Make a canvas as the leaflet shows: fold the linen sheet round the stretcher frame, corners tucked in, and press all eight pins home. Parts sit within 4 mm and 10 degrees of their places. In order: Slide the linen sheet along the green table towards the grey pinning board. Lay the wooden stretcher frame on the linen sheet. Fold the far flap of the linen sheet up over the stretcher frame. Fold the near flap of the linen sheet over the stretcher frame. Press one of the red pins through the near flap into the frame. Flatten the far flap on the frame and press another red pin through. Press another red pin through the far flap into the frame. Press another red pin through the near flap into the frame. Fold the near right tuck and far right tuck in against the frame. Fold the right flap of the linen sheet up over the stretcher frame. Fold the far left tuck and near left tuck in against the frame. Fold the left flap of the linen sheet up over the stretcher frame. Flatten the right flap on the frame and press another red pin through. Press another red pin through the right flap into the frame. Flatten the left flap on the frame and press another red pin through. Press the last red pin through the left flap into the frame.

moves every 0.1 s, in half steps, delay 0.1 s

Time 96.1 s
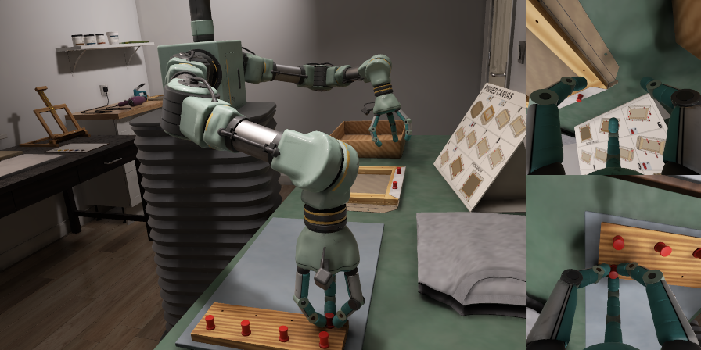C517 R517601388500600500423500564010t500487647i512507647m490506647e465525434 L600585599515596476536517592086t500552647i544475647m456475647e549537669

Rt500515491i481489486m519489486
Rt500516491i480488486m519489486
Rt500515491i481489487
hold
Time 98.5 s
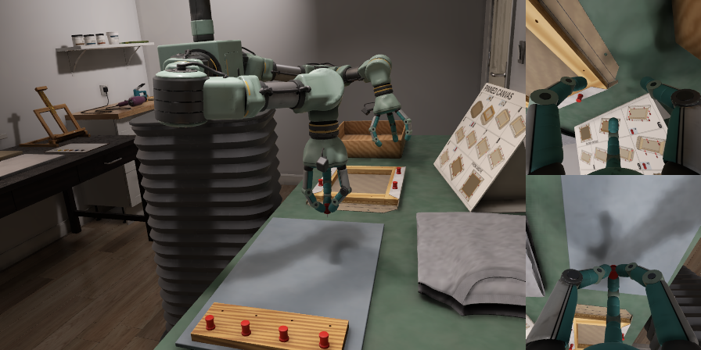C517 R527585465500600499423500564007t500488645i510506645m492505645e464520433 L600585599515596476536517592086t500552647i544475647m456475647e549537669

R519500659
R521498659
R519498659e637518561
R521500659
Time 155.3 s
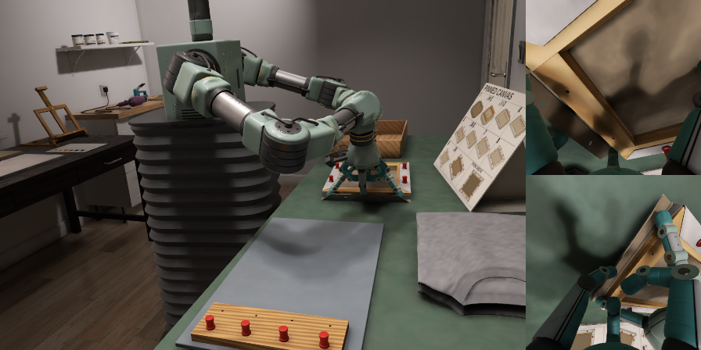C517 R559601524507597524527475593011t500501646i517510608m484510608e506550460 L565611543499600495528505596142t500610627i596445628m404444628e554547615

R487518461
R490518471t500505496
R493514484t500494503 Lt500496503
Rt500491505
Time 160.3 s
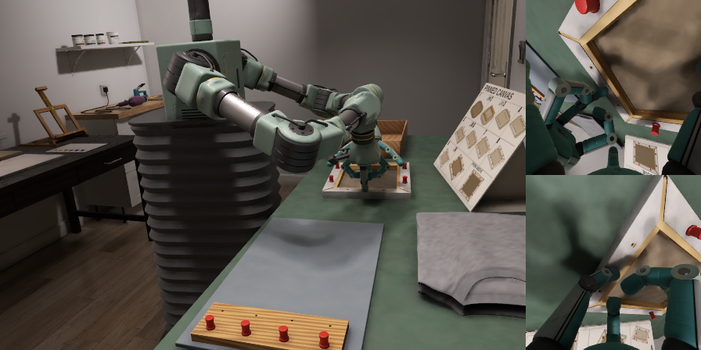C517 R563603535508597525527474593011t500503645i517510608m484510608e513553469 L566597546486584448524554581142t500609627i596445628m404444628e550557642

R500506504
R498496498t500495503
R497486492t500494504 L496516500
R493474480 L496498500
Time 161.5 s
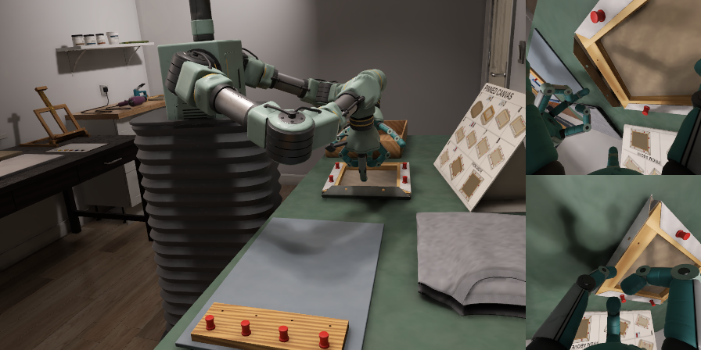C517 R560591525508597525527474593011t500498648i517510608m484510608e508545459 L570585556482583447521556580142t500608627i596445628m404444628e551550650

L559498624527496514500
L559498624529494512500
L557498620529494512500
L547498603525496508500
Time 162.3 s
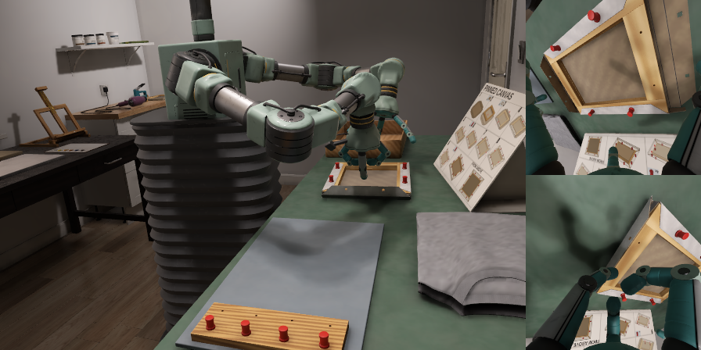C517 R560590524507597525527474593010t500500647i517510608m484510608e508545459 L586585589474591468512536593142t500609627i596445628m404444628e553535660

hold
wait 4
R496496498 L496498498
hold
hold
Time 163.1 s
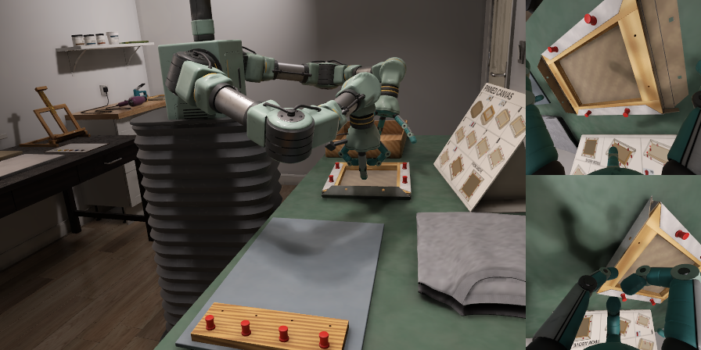C517 R560590524507597525527474593010t500500647i517510608m484510608e508545459 L586585590473591470511534593142t500609627i596445628m404444628e554534660

L498498498
hold
hold
hold
B503503496
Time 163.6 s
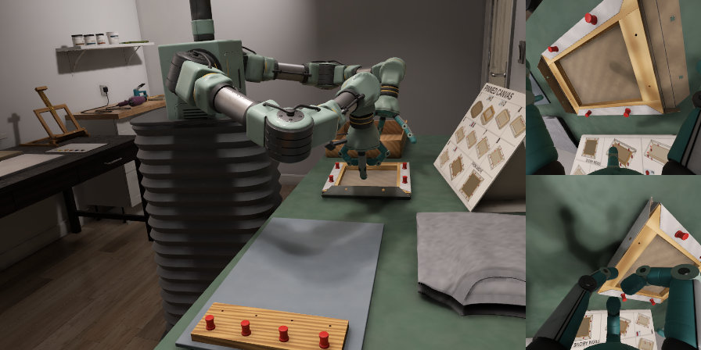C517 R559590524507597525527474593010t500500647i517510608m484510608e508545459 L586585590473591470511534593142t500609627i596445628m404444628e554534660

B510513484
B520527467
B528538453
B532541448
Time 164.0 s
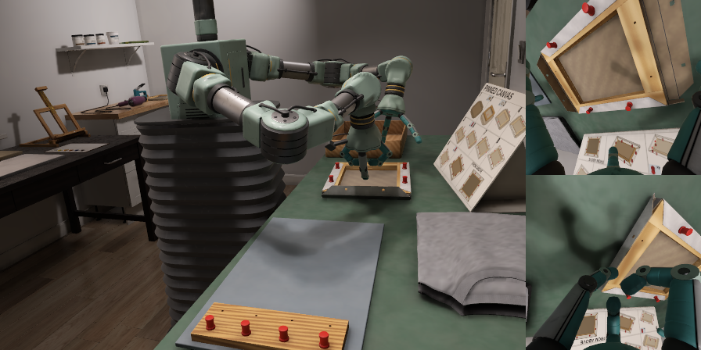C517 R561590522509596525532474591010t500500647i517510608m484510608e507545460 L591584586472592472517534593142t500609627i596445628m404444628e561534659

R505500508 B530538453
B522528465
B511514482
hold
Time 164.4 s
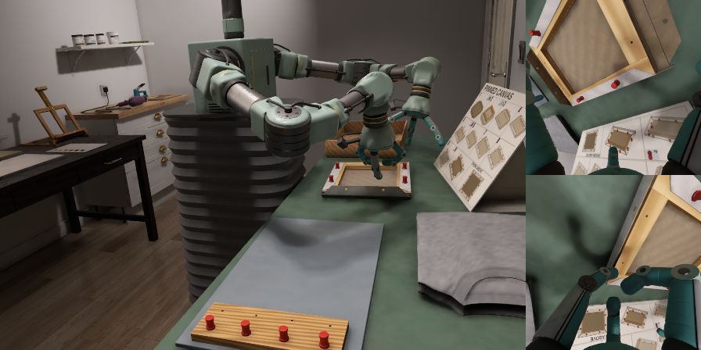C517 R570590523511597523543475587010t500500647i517510608m484510608e506545466 L607586583467591474527535590142t500609627i596445628m404444628e585534656

hold
hold
hold
hold
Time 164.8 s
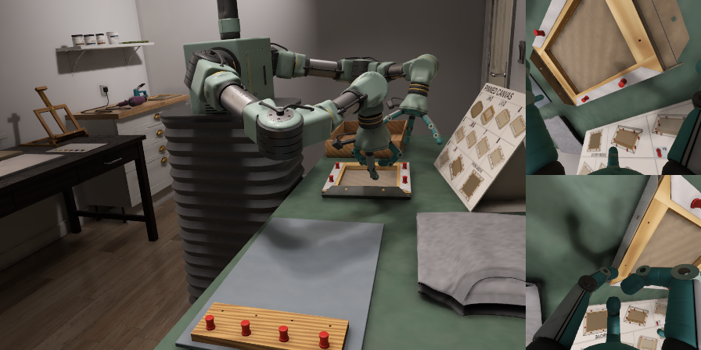C517 R566590521512596523543474587010t500500647i517510608m484510608e505545466 L604584581469592475528534590142t500609627i596445628m404444628e586534656

hold
hold
hold
hold
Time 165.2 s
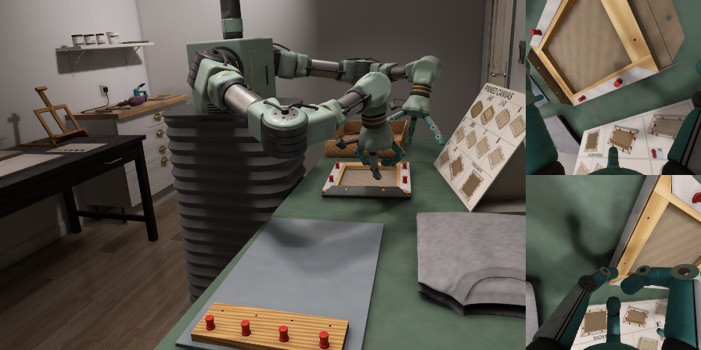C517 R568590522511597523543474587010t500500647i517510608m484510608e506545467 L606585582468591475528534590142t500609627i596445628m404444628e586534656

hold
hold
hold
L498498502
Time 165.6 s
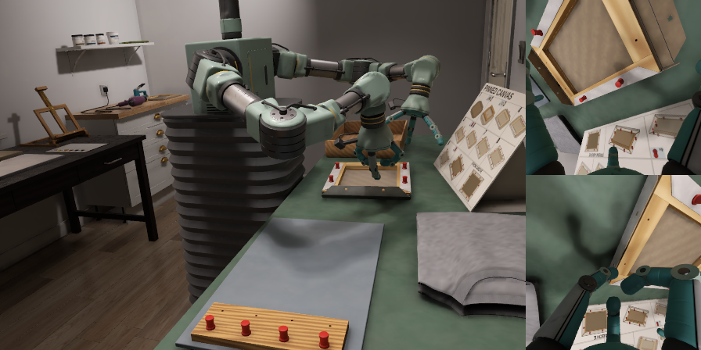C517 R568590522512597523543474587010t500500647i517510608m484510608e505545466 L606585582468591475528534590142t500609627i596445628m404444628e586534656

R497496514498500500500 L503496512502500500500
R499496540496498500500 L516496531508498501500
R499494574492494503500 L536498558514498503500
R502494608488492505500 L554498584520496503500
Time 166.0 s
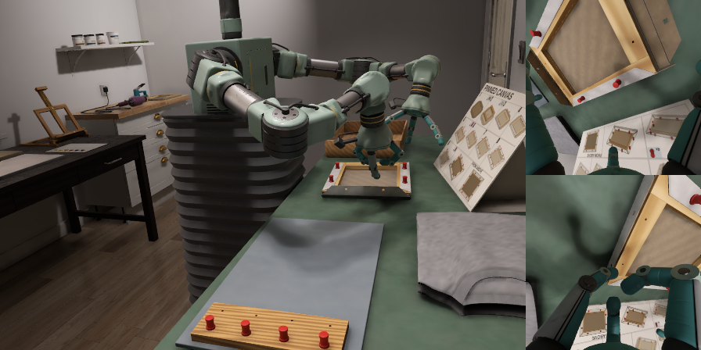C517 R568590524511597522542475587010t500500647i517510608m484510608e506545467 L607585584468592477527533591142t500609627i596445628m404444628e586534656

R501492630484490505500 L561500596522496504500
R502490642482490505500 L556498588520496503500
R500492646482490505500 L541498565
R500492646482490505500 L521496539510498501500
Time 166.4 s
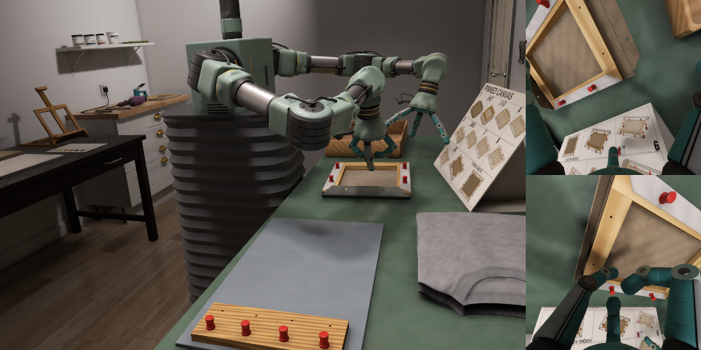C517 R568589543508599515538483591010t500500647i517510608m484510608e520544477 L616585597466593486525523594142t500609627i596445628m404444628e587528657

R500496646484490505500
R500502646486490505500
R502506644486490505500
R502514644488492505500
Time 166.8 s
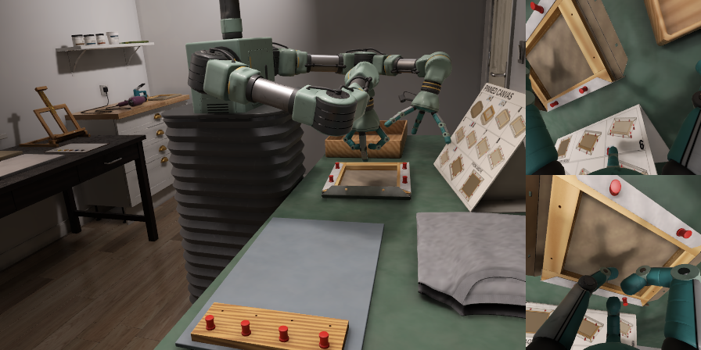C517 R569589565504600507534492594010t500500647i517510608m484510608e536541496 L618585601466593489524520595142t500609627i596445628m404444628e587526657

R504518644488492505500
R502522642488492505500
R501522632490494505500
R500518610492494503500
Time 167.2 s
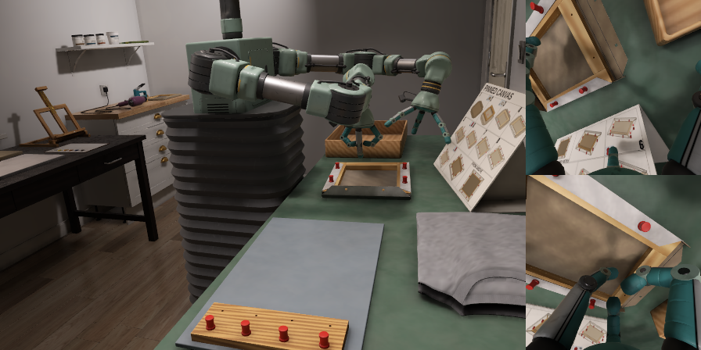C517 R570592587500600500530500595010t500500647i517510608m484510608e545540519 L618585601466593489524520595142t500609627i596445628m404444628e587526657

R500514578
R499506544498498500500
hold
hold
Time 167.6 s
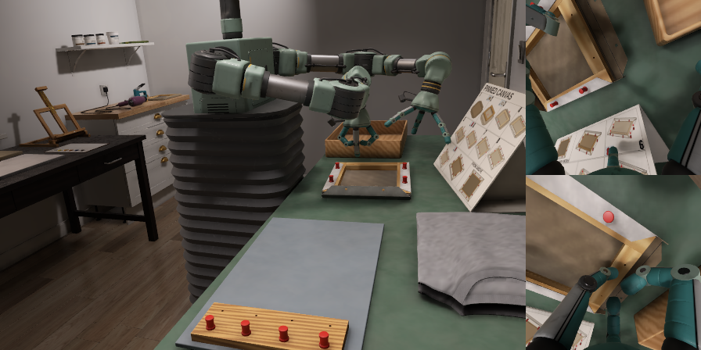C517 R570595600499600497528503596010t500500647i517510608m484510608e548540534 L618585601466593489524520595142t500609627i596445628m404444628e587526657

hold
hold
R496498500
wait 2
R496498498
hold
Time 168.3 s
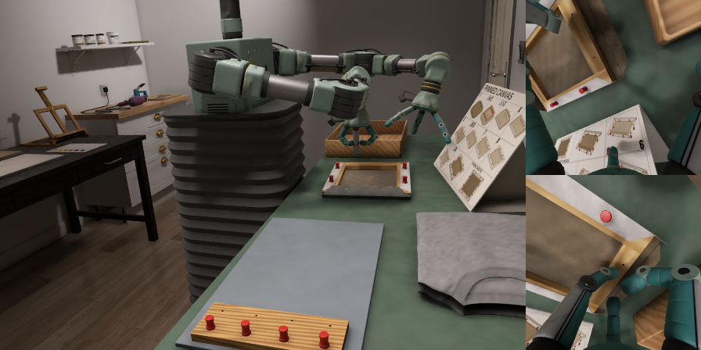C517 R570595600499600497528503596010t500500647i517510608m484510608e548540535 L618585601466593489524520595142t500609627i596445628m404444628e587526657

hold
Lt500496504i497501503m503502503
Lt500469521i482509515m515509514
Lt500436529i451525527m547528527
Lt500409519i435533525m563537525
Lt500399491i434534513m565539513
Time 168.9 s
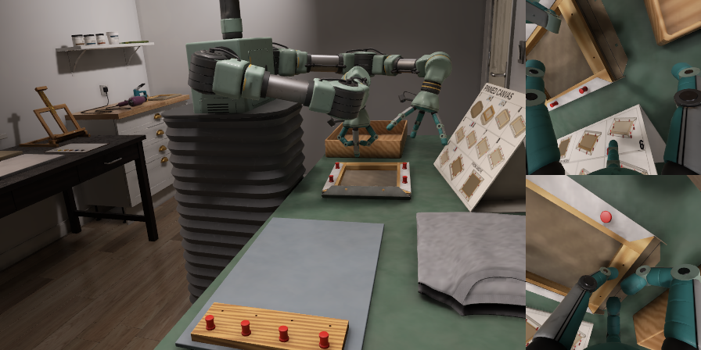C517 R570595600499600497528503596010t500500647i517510608m484510608e548540535 L618585601466593489524520595142t500579648i579453643m420453642e587526657

Lt500422476
Lt500455477
Lt500488492i495503499m506503499
Lt500504503i494505493m505502494
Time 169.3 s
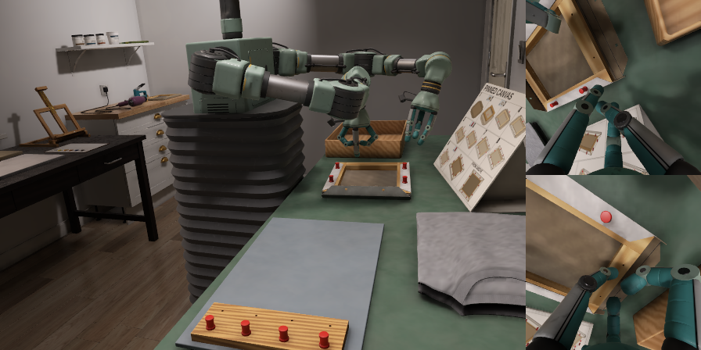C517 R570595600499600497528503596010t500500647i517510608m484510608e548540535 L618585601466593489524520595030t500472634i515486656m483491656e587526657

Lt500517510i497505478m505502479
Lt500524512i501504460m503501461
Lt500519507i505501460m495497461
Lt500515506i505496473
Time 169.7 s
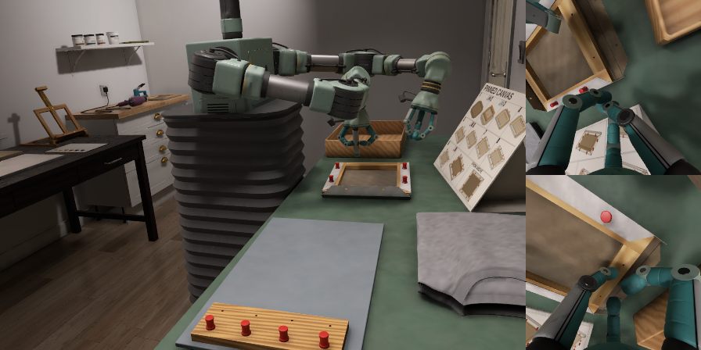C517 R570595600499600497528503596010t500500647i517510608m484510608e548540535 L618585601466593489524520595013t500481639i511495637m489496636e587526657

Li502497490m498497489
Lt500505501i503498497m498498497
Li502499498m499499498
Rt500496502i501500504m498501504
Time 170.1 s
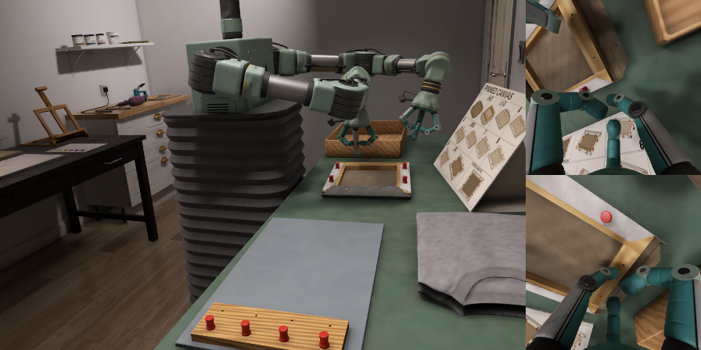C517 R570595600499600497528503596010t500500647i517510608m484510608e548540535 L618585601466593489524520595010t500497645i515491610m484491610e587526657

Rt500470507i512507521m487507521
Rt500430503i542524534m457525534
Rt500410486i568540520m431539520
Rt500427476i563536500m437536500
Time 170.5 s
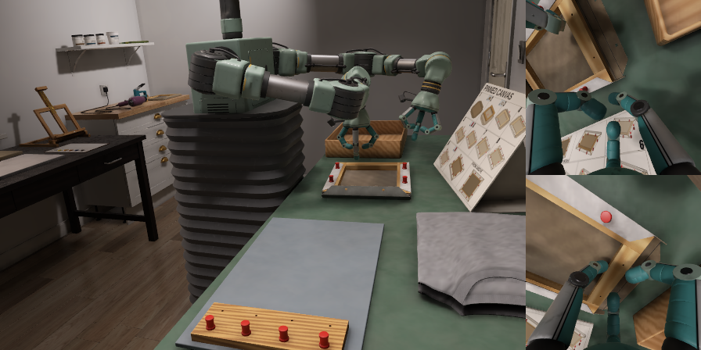C517 R570595600499600497528503596051t500468654i530517631m470517631e548540535 L618585601466593489524520595009t500500646i517491608m484491609e587526657

Rt500460479i538522488
Rt500481486i517510489m483510489
Rt500492493
Ri504502497
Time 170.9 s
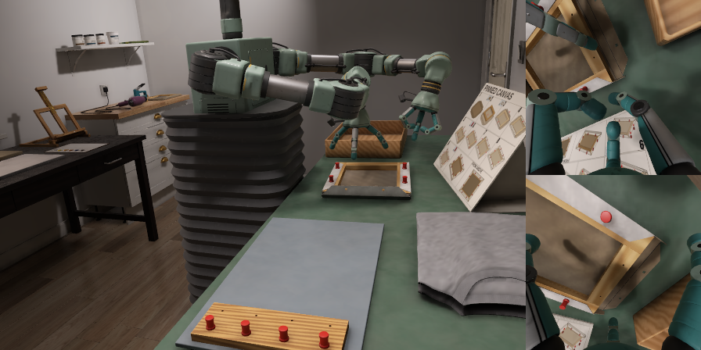C517 R570595600499600497528503596142t500395631i592553632m408553631e548540535 L618585601466593489524520595009t500500646i517491608m484491609e587526657

hold
R496502498 L496498498
R494524496504500500500 L496502496
R492548497506500498500e491528489 L495506492500502500500
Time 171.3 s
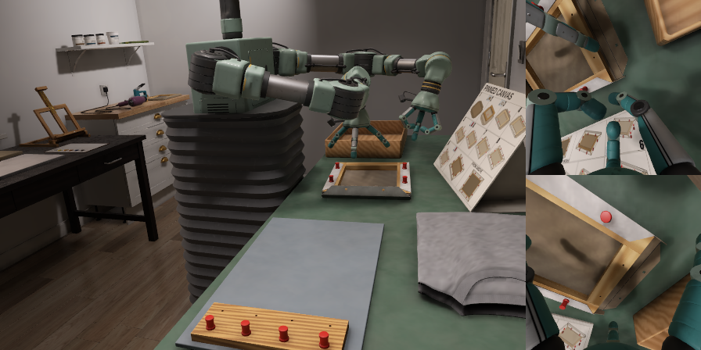C517 R570595600499600497528503596142t500391627i596555629m404555629e548540535 L618585601466593489524520595009t500500646i517491608m484491609e587526657

R492568495 L495512488500502502500
R492572495 L495518484
R491566487 L495526482500502504500
R488554479500502500500 L495530480502504504500
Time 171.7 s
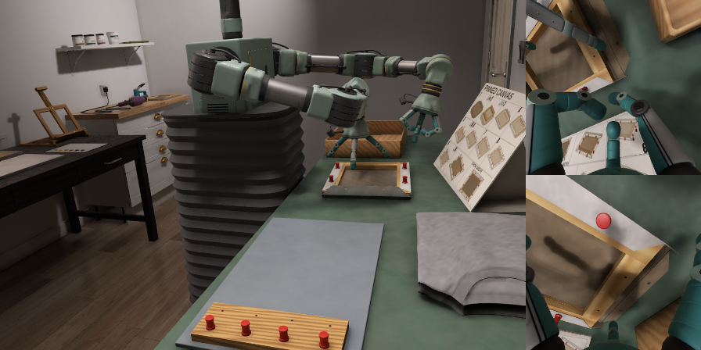C517 R569606600500600500528500596142t500391627i596555629m404555629e546547533 L618588599465593489525521595009t500500646i517491608m484491609e587528654

R488534467 L494534476502504504500
R485516457 L496534474502504504500
R485504453500500500500 L496534476502504504500
R485500457 L494530478500504504500
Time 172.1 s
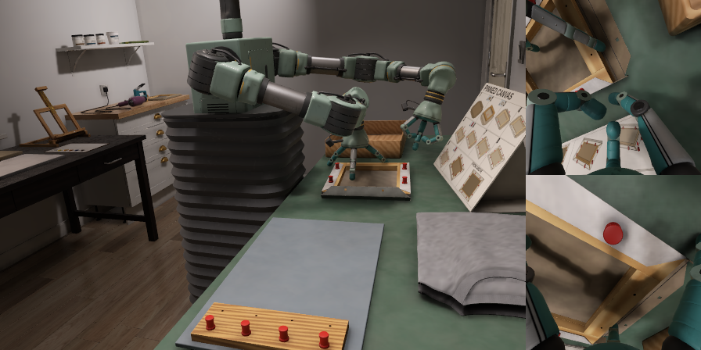C517 R567611595500600499529500596142t500391627i596555629m404556628e544550530 L618593596462592491526520594009t500500646i517491608m484491609e588530650

R495500480502500500500 L495526482500502504500
R504502502506500500500m502498502 L495520486500502504500
R507508514512500497500 L497514490
R507510512516500497500 L498508494
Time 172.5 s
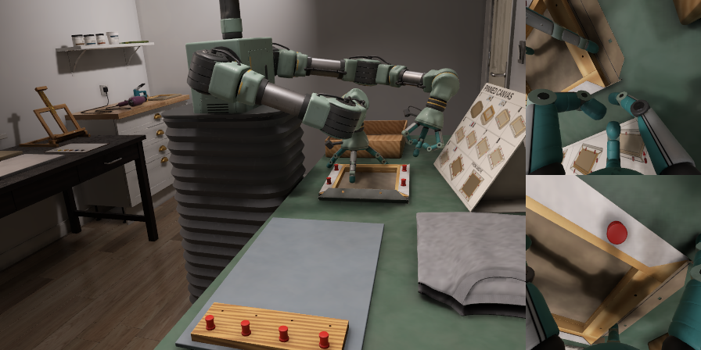C517 R567611592500600501528499596142t500391627i596555629m405555629e543551525 L617597593460591491527521594009t500500646i517491608m484491609e587532644

hold
R500506502510500497500m499500499 L496500496
hold
hold
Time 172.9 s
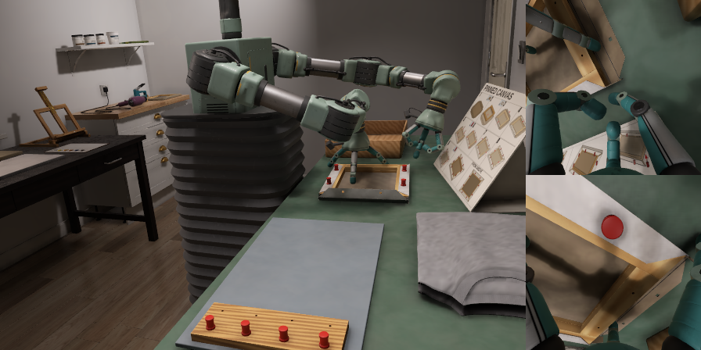C517 R568612593501600504529495596142t500390627i596555629m405554629e542552525 L617598592460591492527521594009t500500646i517491608m484491609e587533642

Rm499501499
Rt500501501
L496500500
Rt500502501 L494512502
L494528504
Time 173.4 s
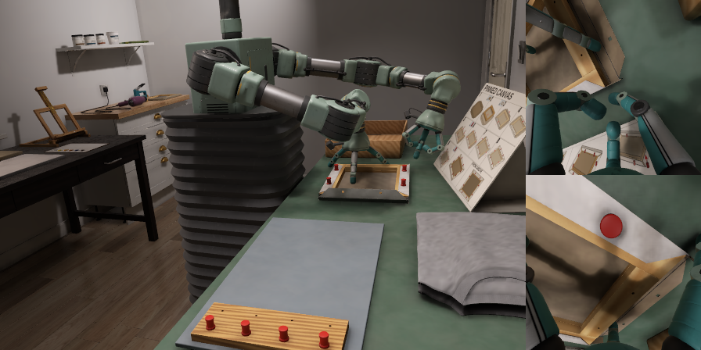C517 R568612593501600504529496596142t500390626i596555629m404555628e542552525 L617599592460591492527521594009t500500646i517491608m484491609e587533642

L492542507500498500500
L491544509
Rt500502501 L483532511
L473518514
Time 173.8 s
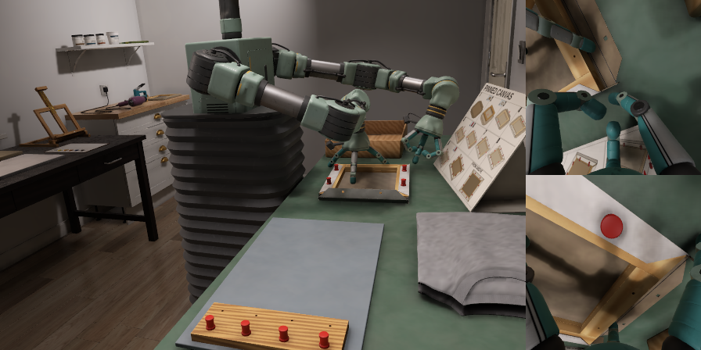C517 R568612593501600504529496596142t500390627i596555629m404555628e542552525 L617604593460591491527521594009t500500646i517491608m484491609e587536642

Rt500503501 L465504511
L460498507
L464498499
Rt500502501 L471498492
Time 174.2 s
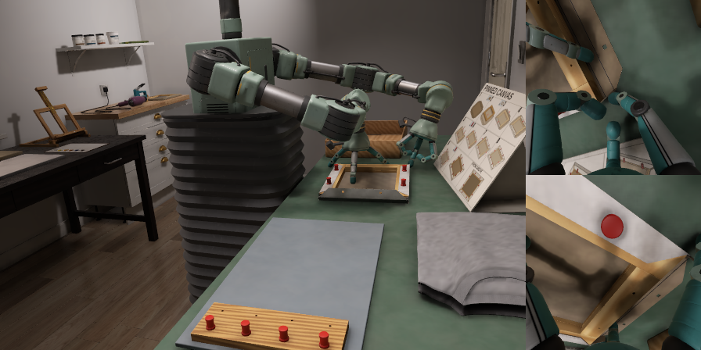C517 R568612593501600504529496596142t500391627i596555629m404555628e542552525 L613606595460591491526521594009t500500646i517491608m484491609e586538648

L483498487
R498506502508500497500 L491500485
R496502502504502498500 L497510486
R496496504498504500500 L499516490
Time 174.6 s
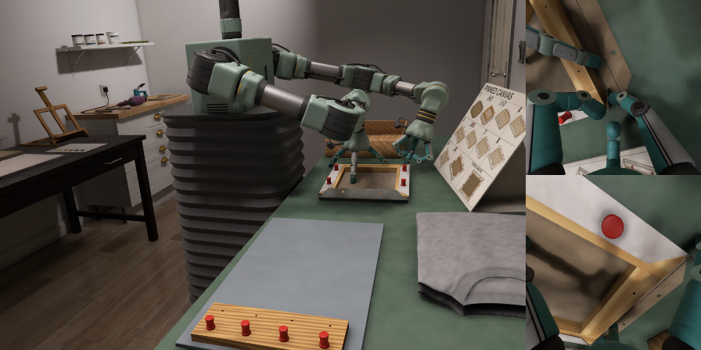C517 R568612593501600503529497596142t500391627i596555629m404555628e543552525 L609607594460591491526521594009t500500646i517491608m484491609e586539649

R503494508496504500500 L500516494t500500501
R511492511494502502500t500501501
R521492507
R528494500t500499500 Lt500505504
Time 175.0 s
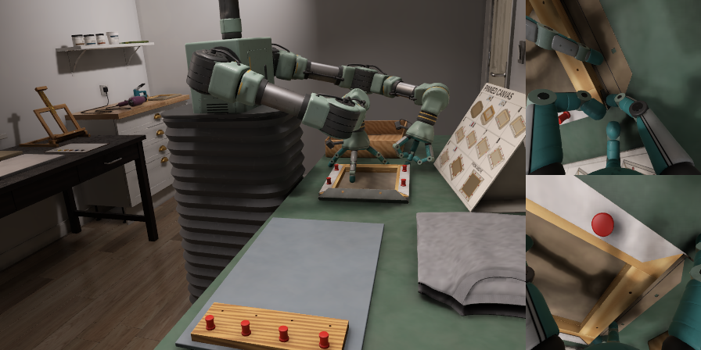C517 R568611594500600501531499595142t500393628i596555629m404555628e543551528 L610608593460591491526521594012t500496644i517491608m484491609e586540648

R533496492t500498499 Lt500507504
R535496487 Lt500508505
R531498482 Lt500509505
R525498478 Lt500510506
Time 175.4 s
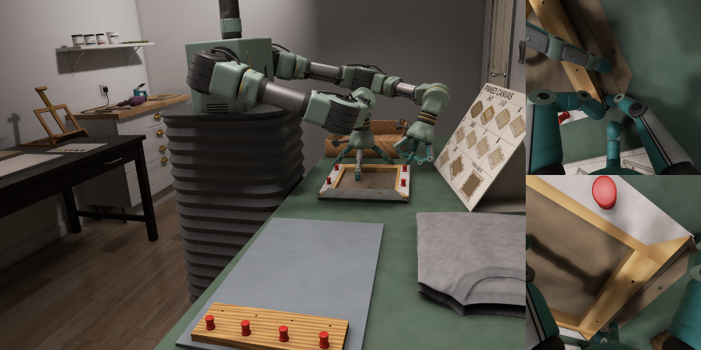C517 R573611594499600500531501595142t500391627i596555629m404555628e544549530 L610608593460591491526521594012t500496644i517491608m484491609e586540648

R520498477 Lt500510506
R516498477i499500500 Lt500511506
R513498479502500498500 Lt500511506
R509500481 Lt500512506
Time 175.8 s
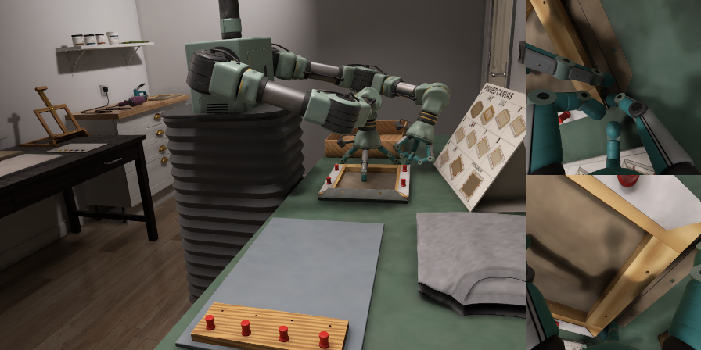C517 R576611591500600500531500595142t500391627i596555629m404555628e544548528 L610607593460591491526521594012t500497645i517491608m484491609e586540648

R505502486506500498500 Lt500512507
R501504492508500497500 Lt500513507
R500508496510500497500i501500499 Lt500513507
R500512498512500495500i502500499 Lt500514507
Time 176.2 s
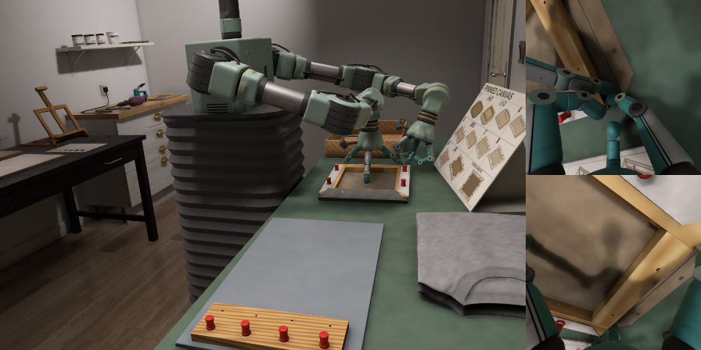C517 R578611589501600502531498595142t500391627i594555629m404555628e544549526 L610607593460591490526521594011t500497645i517491608m484491609e586540648

R500514498512500495500 Lt500515507
R500518498514500495500 L496510504
Rt500501501 L501496512t500515507
Ri499500500 L502480526502500498500t500515507
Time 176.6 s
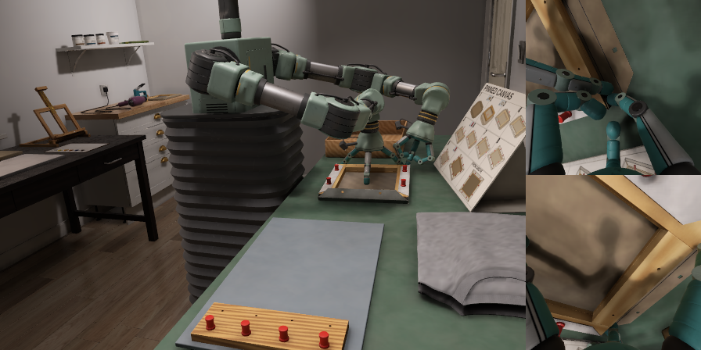C517 R578611589502600505531495595142t500390626i596555628m404555628e543550524 L610607592460591490526522594011t500498646i517491608m484491609e586540648

Rt500502501 L499472544499498492500t500516507
L492470559495498482500
Ri501500499 L476476560488496471500t500508503
Rt500503501 L462482557483494463500t500493497
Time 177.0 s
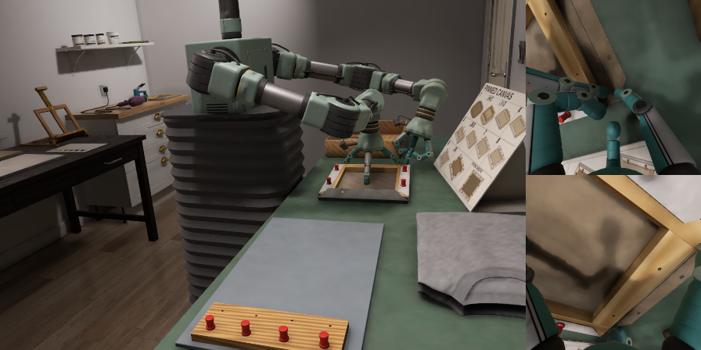C517 R578612589502600504532496595142t500390626i594555630m404555628e543550525 L610604597463592490526521594017t500512652i517491608m484491609e585538655

L448488552479494457500t500488495
Ri502501498 L435494551479494459500t500488494
Ri503501498 L411504550484496467500t500493497
Rt500502501m500499500 L391512548
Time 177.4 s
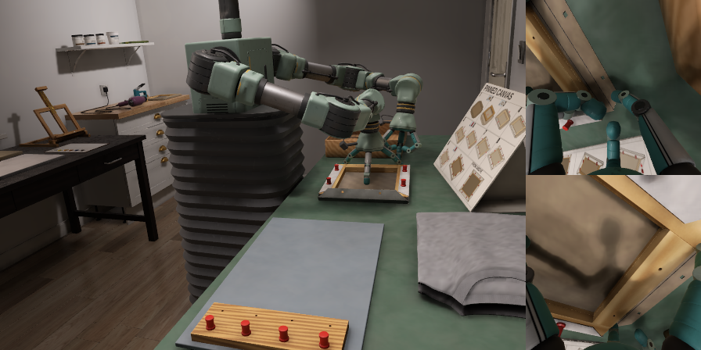C517 R578612588502600504532496595142t500391627i594555629m404556628e543550525 L605603606483597480528524593011t500503648i517491608m484491609e578540677

L393518540493498490500
L410516528
Ri499499501m499499500 L441510516498500500500
hold
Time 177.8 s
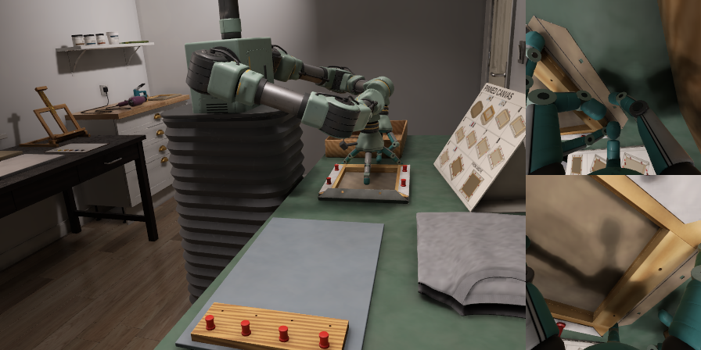C517 R578612588502600504532496595142t500391627i597556627m406555629e543550525 L590605613493597475529526592009t500500647i517491608m484491609e569543692

Rt500503502 L488500501
Ri499499501m499499500
hold
Rm500499500
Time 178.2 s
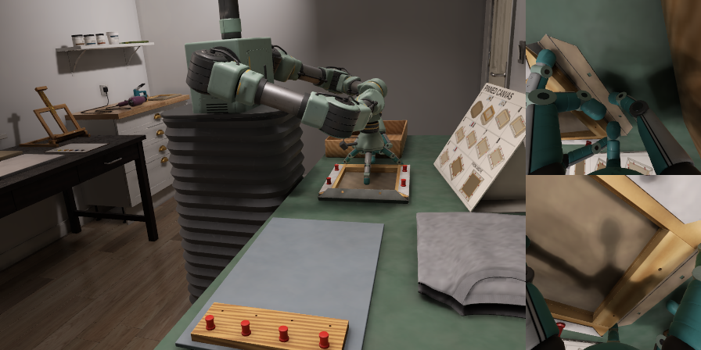C517 R578612589502600504532496595142t500390627i596556628m404555628e543550525 L586606614492596475529526592009t500500647i517491608m484491609e567543694

Ri499499501
hold
Rm500499500 L502498498
Ri499499501
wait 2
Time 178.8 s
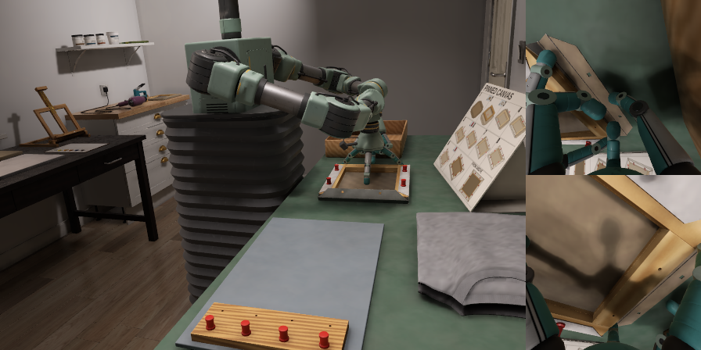C517 R578612589502600504532496595142t500390627i595555629m405555629e543550525 L586606614492596475529526592009t500500647i517491608m484491609e568543694

Ri500499500
L500504496
Rt500504503m498500499 L502512496500502500500
Ri501500499 L501516492
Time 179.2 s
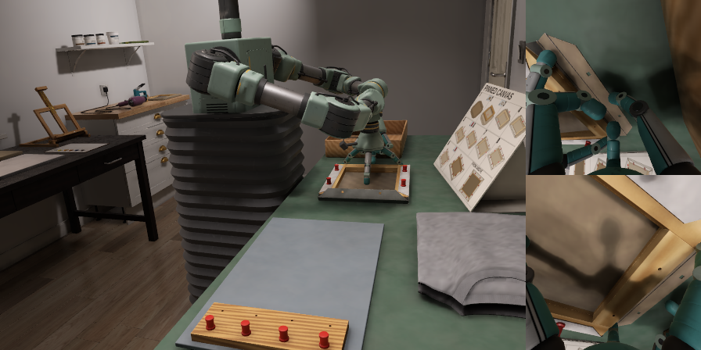C517 R578612589502600504532496595142t500390627i594554630m405554629e543550525 L586606614492596475529526592009t500500647i517491608m484491609e568543694

Ri502500499 L499512488
L497506484t500501500
Rt500505503i502500499 L493504480
Ri501500499 L493500482t500503501
